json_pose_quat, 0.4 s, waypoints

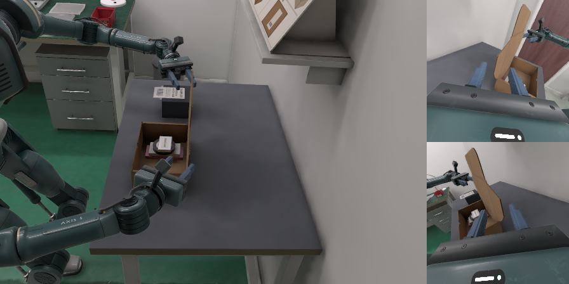R 574 -195 1003, 42 89 -16, 91 -42 -1, 49. L 578 204 1000, 40 -90 -17, -91 -41 1, 48. Base. Camera 585 -843 1605, 8 78 -63, 100 -3 8
{"right": {"position": [0.574, -0.195, 1.003], "rotation": [0.349, -0.646, -0.407, -0.544], "gripper": 0.049}, "left": {"position": [0.578, 0.204, 1.000], "rotation": [0.353, 0.642, -0.416, 0.539], "gripper": 0.048}, "base": [0.000, 0.000, 0.000]}

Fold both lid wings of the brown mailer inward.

{"right": {"position": [0.581, -0.179, 1.002]}, "left": {"position": [0.581, 0.187, 1.001], "rotation": [0.350, 0.644, -0.415, 0.539]}}
